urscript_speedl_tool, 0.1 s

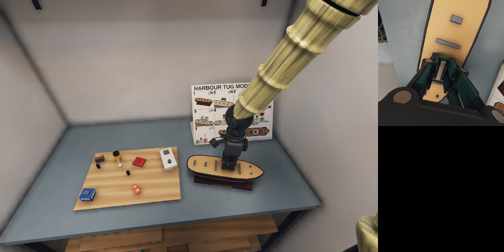R 157 561 431, 0 100 0, 16 0 99, 21. Camera 659, 0 65 76, 100 0 0

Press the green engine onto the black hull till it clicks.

speedl(in_tool([0.001, 0.005, -0.010, 0.00, 0.00, 0.00]), a=5)
rq_move(255)
